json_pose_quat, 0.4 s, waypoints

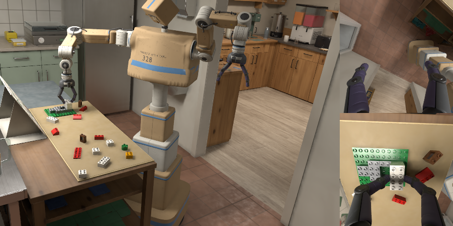R 349 -467 76, 0 0 -100, -82 57 0, 28, tips 0 -21 145, 0 23 146. L 301 500 383, 0 0 -100, 0 -100 0, 126, tips 0 75 146, 0 -74 147. Base. Camera 1877 733 831, -87 -30 -38, -36 93 9
{"right": {"position": [0.349, -0.467, 0.076], "rotation": [0.000, 0.464, -0.886, 0.000], "gripper": 0.028, "thumb": [0.000, -0.021, 0.145], "index": [0.000, 0.023, 0.146]}, "left": {"position": [0.301, 0.500, 0.383], "rotation": [0.000, 1.000, 0.000, -0.001], "gripper": 0.126, "thumb": [0.000, 0.075, 0.146], "index": [0.000, -0.074, 0.147]}, "base": [0.000, 0.000, 0.000]}

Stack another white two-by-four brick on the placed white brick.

{"right": {"position": [0.342, -0.466, 0.095], "rotation": [0.001, 0.453, -0.892, -0.001], "gripper": 0.043, "thumb": [0.000, -0.029, 0.146], "index": [0.000, 0.029, 0.146]}, "left": {"position": [0.300, 0.500, 0.384]}}
